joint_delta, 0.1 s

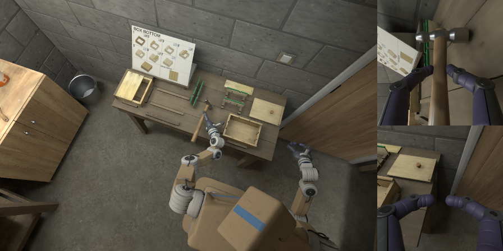R joints 12 2 -5 119 -18 -75 107, 520 -216 206, 81 11 -58, 14 -99 1, 15, tips 0 -16 130, 0 16 130. L joints 33 11 -70 52 64 -50 63, 569 340 62, 76 56 -33, -7 -43 -90, 15, tips 0 16 145, 0 -16 146. Torso joints 577. Base. Camera 47 253 1385, 29 12 -95, 34 -94 -1

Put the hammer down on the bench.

Rt500500500i500500500 L486524460491508560492485t500474486i500538477 B500500500
